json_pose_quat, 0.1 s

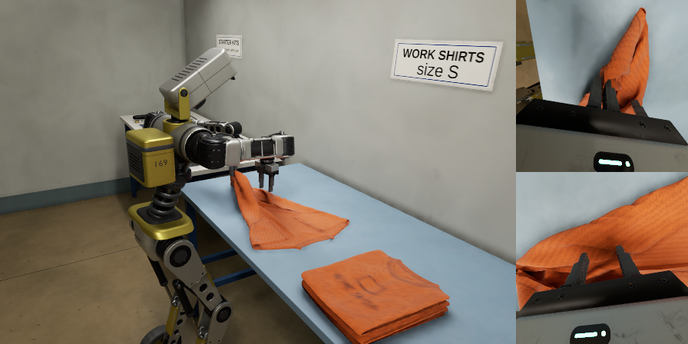R 477 26 69, -1 -1 -100, 9 -100 1, 50. L 373 141 123, 0 0 -100, 99 -13 0, 4. Base. Camera -541 -1208 724, 58 74 -34, 79 -61 2
{"right": {"position": [0.477, 0.026, 0.069], "rotation": [0.005, 0.999, 0.044, -0.004], "gripper": 0.050}, "left": {"position": [0.373, 0.141, 0.123], "rotation": [0.001, 0.752, 0.659, 0.001], "gripper": 0.004}, "base": [0.000, 0.000, 0.000]}

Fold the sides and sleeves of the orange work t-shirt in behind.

{"right": {"position": [0.479, 0.035, 0.059], "rotation": [0.001, 1.000, 0.005, 0.000]}, "left": {"position": [0.372, 0.141, 0.122], "gripper": 0.000}}
